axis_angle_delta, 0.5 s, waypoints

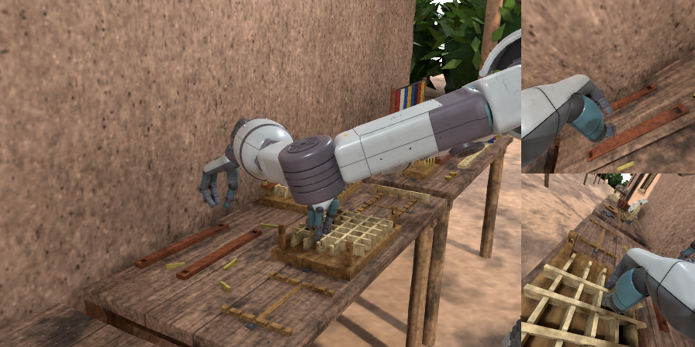R 599 23 64, 0 5 -100, 14 99 5, 0, tips 22 43 153, 25 70 155, 9 56 79. L 849 196 173, 1 0 -100, -100 -2 -1, 22, tips 21 -37 153, 30 -79 155, 6 -79 154. Base. Camera -139 1441 754, 54 -79 -30, -83 -56 0

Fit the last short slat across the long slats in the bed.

right position: 0.0 0.0 0.0; gripper: 1.0; thumb: 0.0 -0.6 0.0; index: -0.2 0.9 0.0; middle: 0.0 -0.1 1.0
left position: 0.0 0.0 0.0; gripper: 2.3; thumb: 0.0 0.0 0.0; index: 0.0 0.0 0.0; middle: 0.0 0.0 0.0
base: 0.0 0.0 0.0
